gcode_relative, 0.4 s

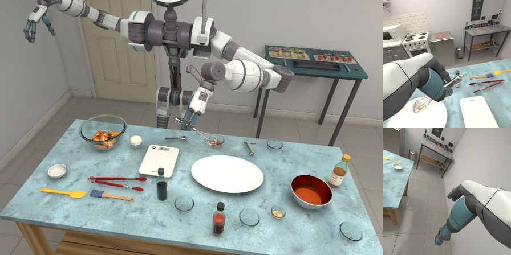R 192 -740 449, 1 0 -100, 94 -34 1, 119, tips 21 -14 152, 30 130 154, 6 130 155. L 639 241 324, 10 -40 -91, -98 -21 -1, 14, tips 22 -39 153, 31 -73 154, 7 -73 154. Base. Camera 1605 469 1060, -78 -16 -61, -22 97 3

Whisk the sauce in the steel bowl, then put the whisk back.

T2 G91 G1 X-12.7 Y-95.4 Z0.7 A4.8 B-0.7 C-12.0 S0.0
